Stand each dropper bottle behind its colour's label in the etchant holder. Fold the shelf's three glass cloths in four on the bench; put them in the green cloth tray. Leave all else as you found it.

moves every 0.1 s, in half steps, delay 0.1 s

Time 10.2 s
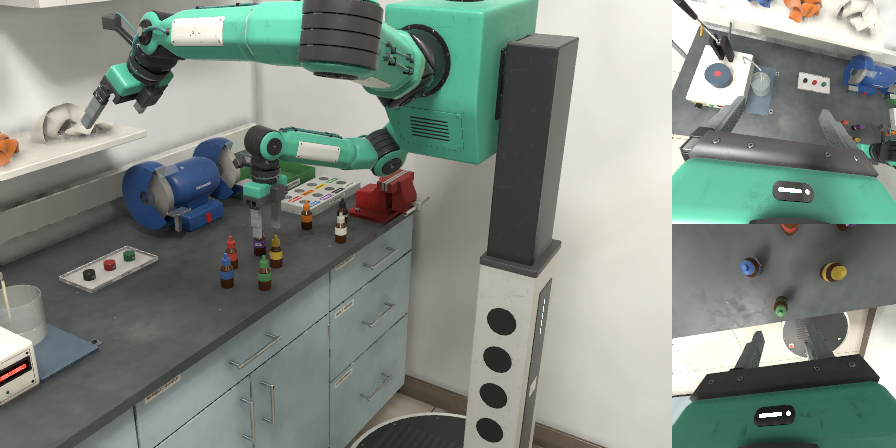C524 R459675637500600500553500585061e531642692 L400587562440571538554500584110e502537479

Re486530497 L504538500e497544499
Re486528497 L504536500e498542501
Re486528497 L504534500e496542501
Re486528497 L503532501e496542501
Re483526496 L503530501e496542501
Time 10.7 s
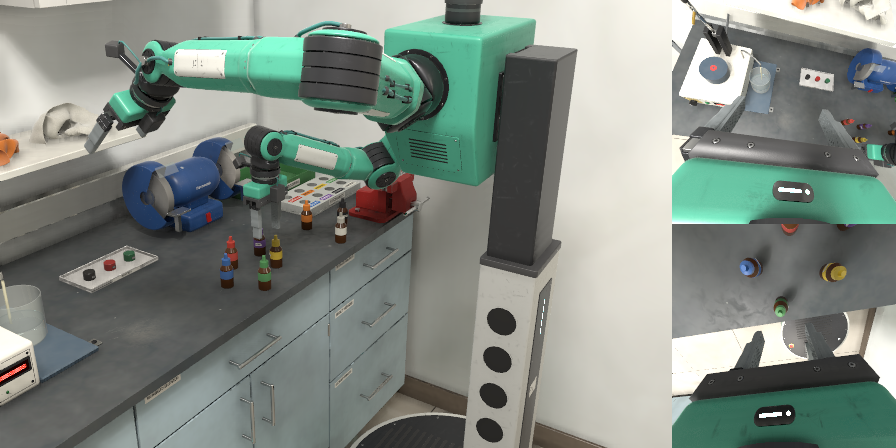C524 R459675637500600500553500585061e528651692 L400598562440571538554500584110e502548479

R503498501e484522498 L504526500e497538499
Re484514504 L504522500e497532499
Re485506510 L504520500e496524500
R503500501e485500512 L503518501e496520501
Re487500510 L503514503e496518501
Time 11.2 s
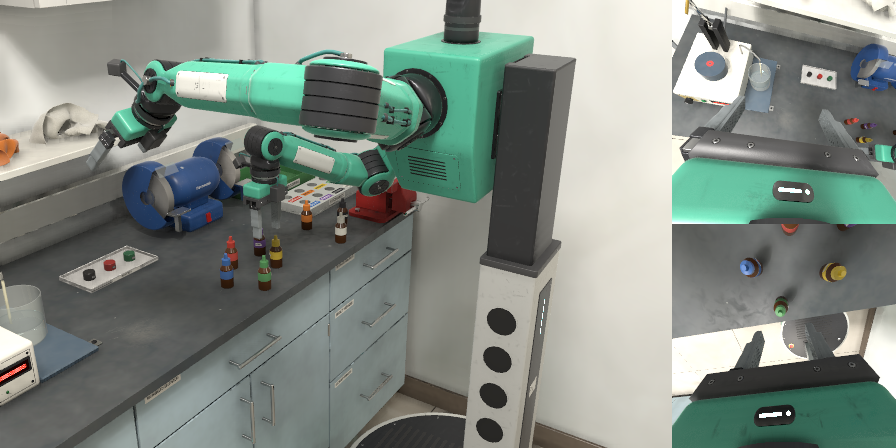C524 R459675637500600500553500585061e525656693 L400605562440571538553500584110e502557479

R503500501 L504510500e496514501
L504504500e499508498
hold
hold
L503500501
hold
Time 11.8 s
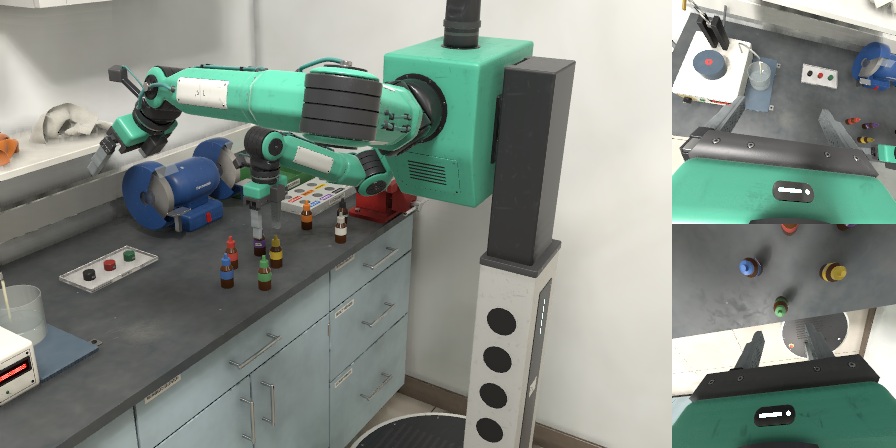C524 R459675637500600500553500585061e523657694 L400607562440571538553500584110e502560479

hold
R500514500e493490514
R496532500e489482526
R492546501e488480529
R491558499500500500496e488478529
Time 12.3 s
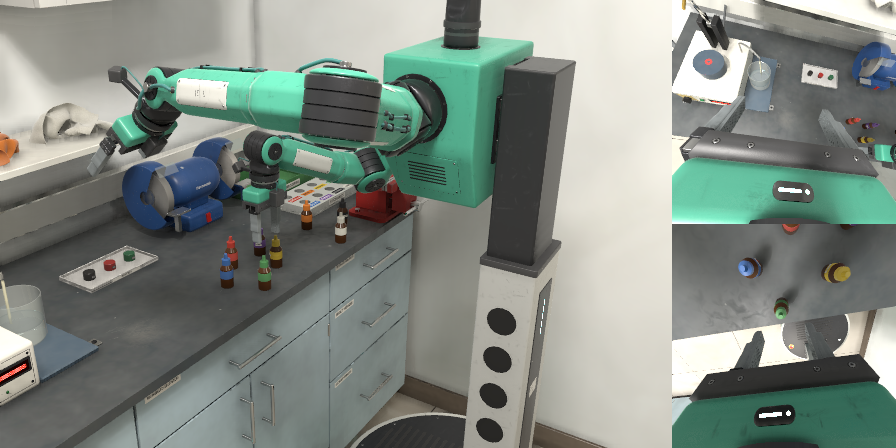C524 R458679637500600500553500585061e522655697 L400607562440571538553500584110e502560479

R496558500e488476529
R500556500498500501496e497488519
R503556501e506506504
R503552501
R502540499
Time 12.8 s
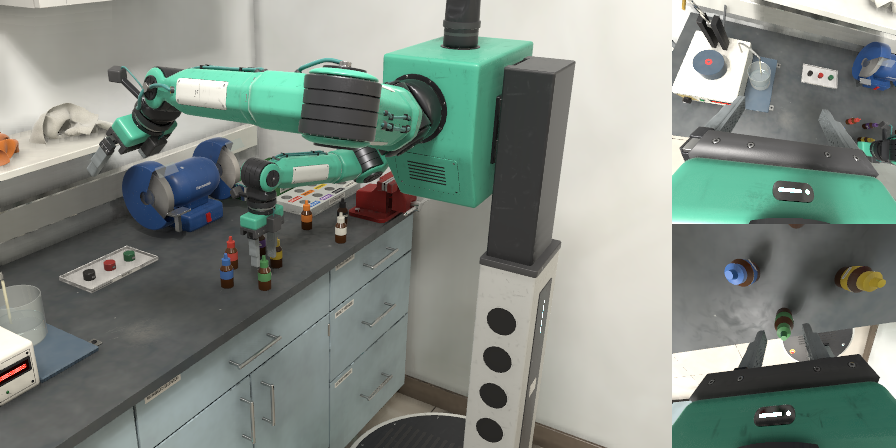C524 R457695637500600500553500584053e521652703 L400607562440571538553500585110e502560479

R502528499
R502514499
hold
hold
hold
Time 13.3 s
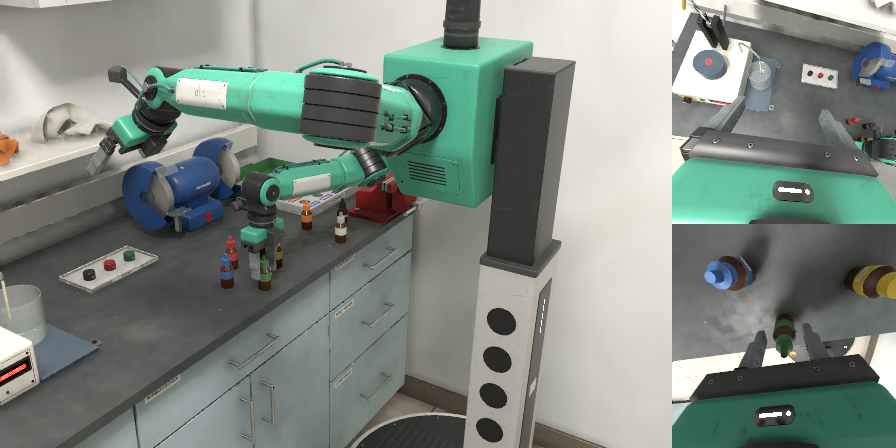C524 R457702637500600500553500585053e523654702 L400607562440571538553500585110e502560479

hold
hold
hold
R504498499
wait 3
R503498501500500500470
hold
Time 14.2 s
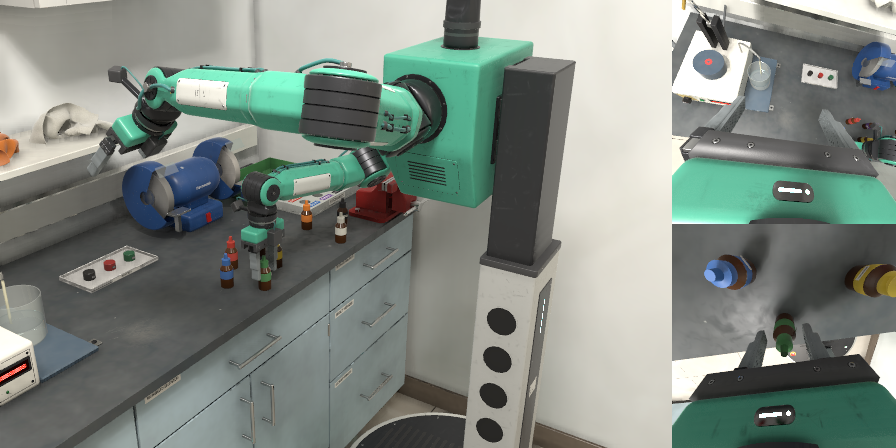C524 R457702636500600500553500585050e523654702 L400607562440571538553500584110e502560479

hold
hold
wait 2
R503476501501500502490
R503452501
R502432499
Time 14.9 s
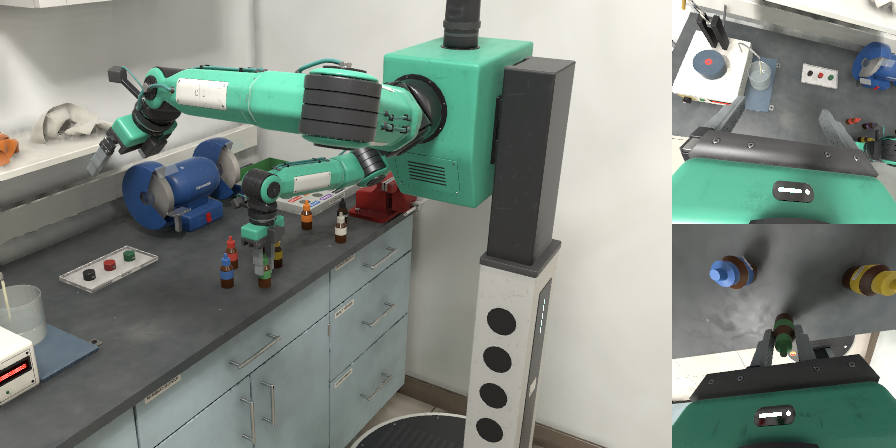C524 R457699636499600500553500585030e522654703 L400607562440571538553500584110e502560479

R503418501e474466506
R503412501e461442522
R503416507e454420536
R508432525e466420550
R512450547499500498500e491444558
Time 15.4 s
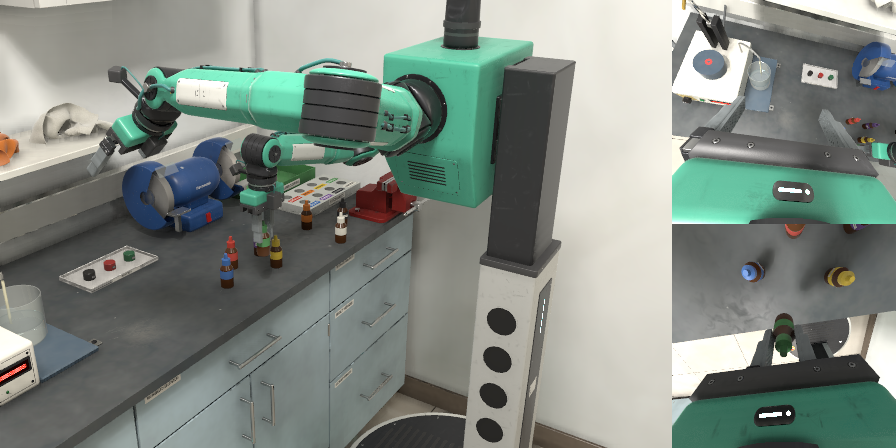C524 R457677637499600500553500585030e515641708 L400607562440571538553500584110e502560479

R515474571e514474563
R518492590
R521498597
R522498599
R519498598
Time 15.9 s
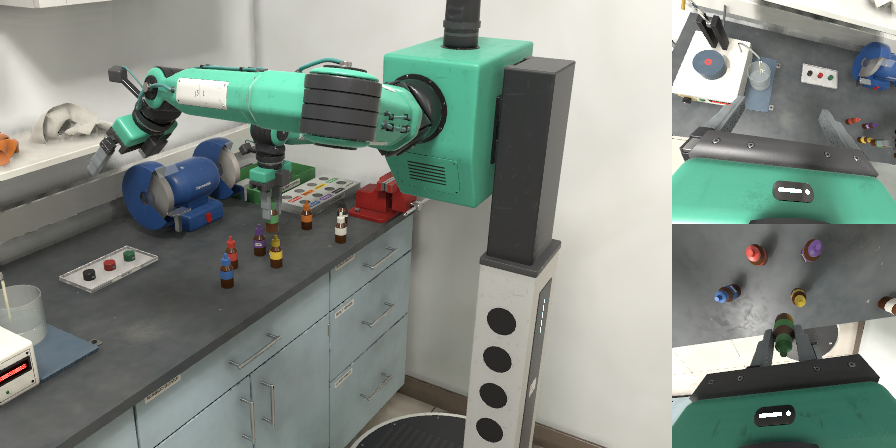C524 R461673660500600500553501585030e520634727 L400607562440571538554500584110e502560479

R519498596
R521500597
R521500597e551484559
R519498598
R519498598
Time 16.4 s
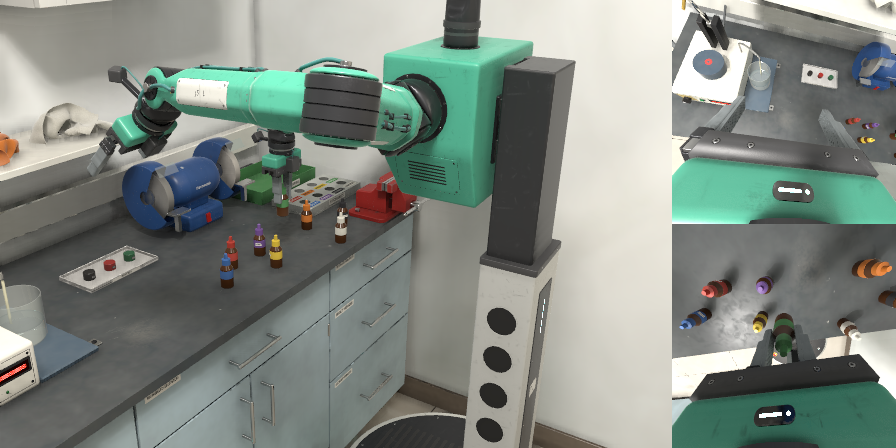C524 R466673687500600500553500585030e534632745 L400607562440571538553500584110e502560479

R521498597
R521498595
R519498598502500499500
R519498598
R519498596e551478536
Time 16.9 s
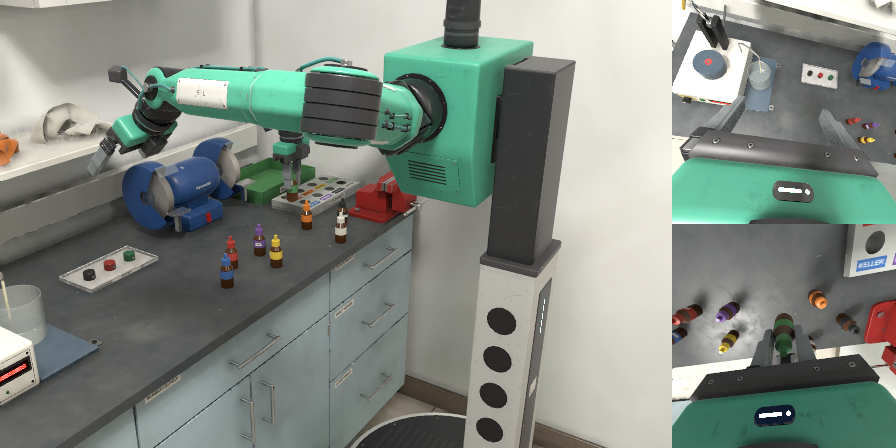C524 R471673714500600500553500585030e550628758 L400607562440571538553500584110e502560479

R521498597
R521498597
R521498595
R521500597
R519500598
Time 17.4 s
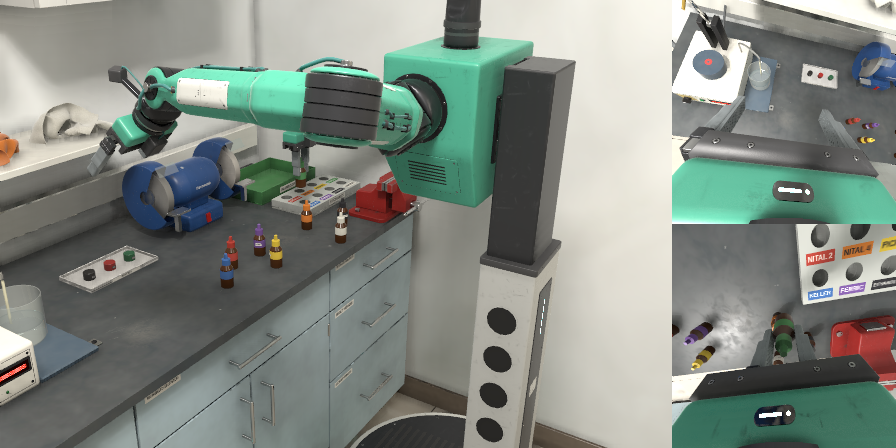C524 R475672741500600500553500585030e563623767 L400607562440571538553500584110e502560479

R519502598
R521502595
R522502593e524482512
R519502587
R519502585
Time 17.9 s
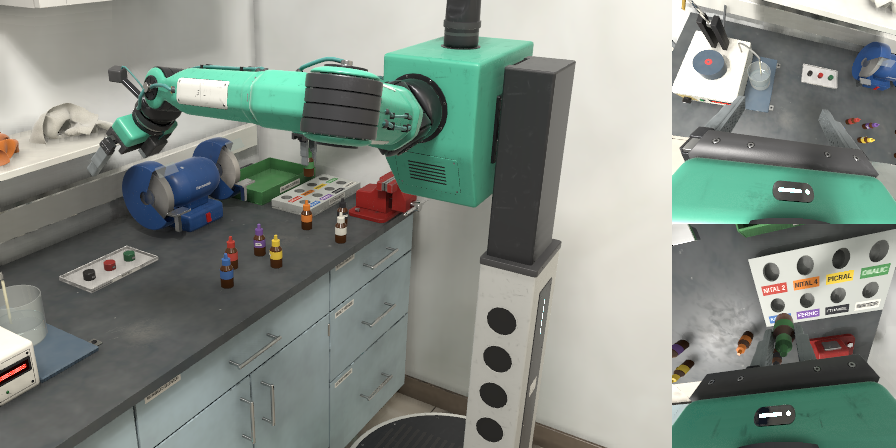C524 R480673768500600500553500585030e573619771 L400607562440571538553500584110e502560479

R519504585
R519504585
R519504585
R519506585
R519506585
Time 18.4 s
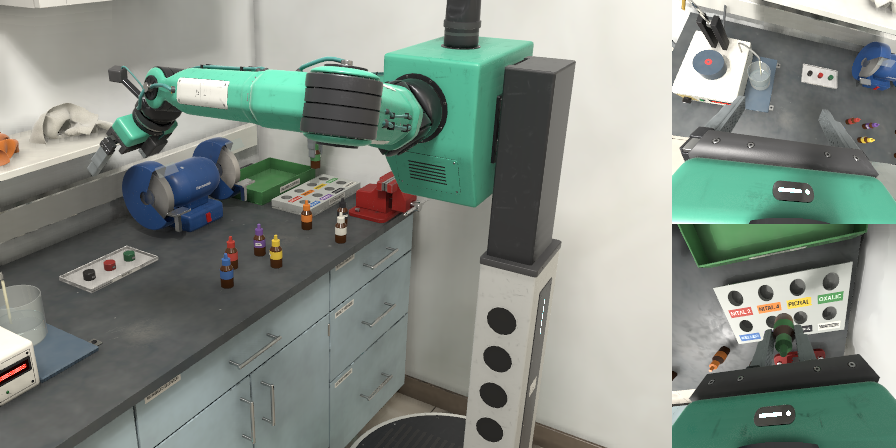C524 R485675792500600500553500585030e576617772 L400607562440571538553500584110e502560479

R519506585
R520508582
R517516569
R512528551
R507542527
